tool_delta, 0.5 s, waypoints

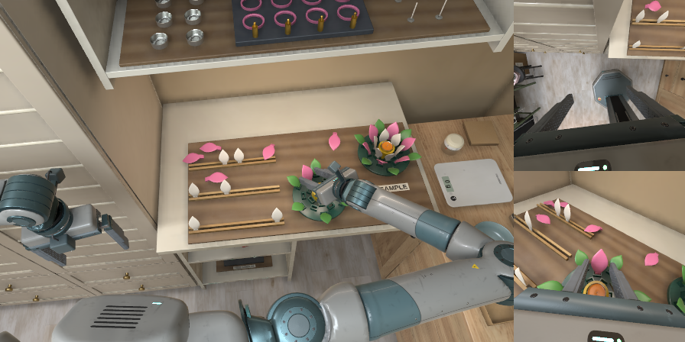R 128 1053 590, -42 67 61, 82 0 57, 50. L -396 798 268, 0 100 0, 97 0 26, 128. Base. Camera 1120, -4 86 50, 100 4 0

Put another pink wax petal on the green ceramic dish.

R571478489482483531500 L500500500500500500500 B500500500
